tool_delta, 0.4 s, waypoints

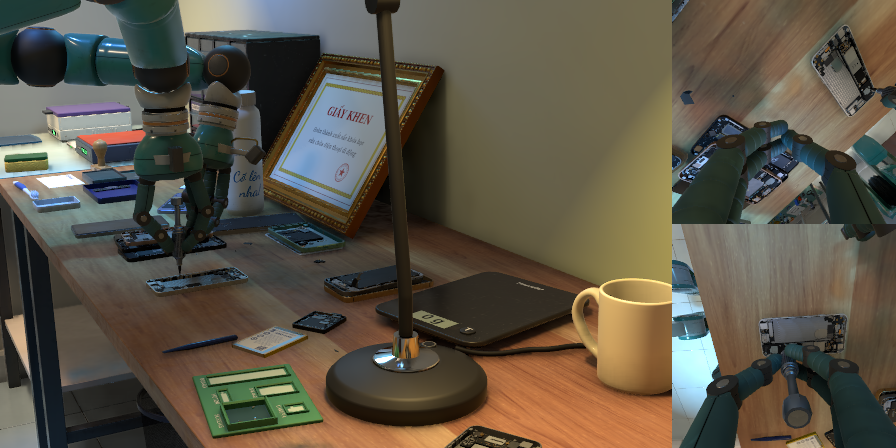R -224 323 1201, 1 100 0, 90 -1 44, 3, tips 0 -10 145, 12 9 146, -12 13 145. L -214 337 1347, -20 95 -23, -33 -29 -90, 0, tips 0 6 145, 12 -4 146, -12 -3 146. Base. Camera 391, -1 25 97, 100 2 0

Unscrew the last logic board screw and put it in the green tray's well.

R501503500500500598497t500521489i500490496m500478489 L500500501500501500500t500498499i500502499m500502500 B501500500
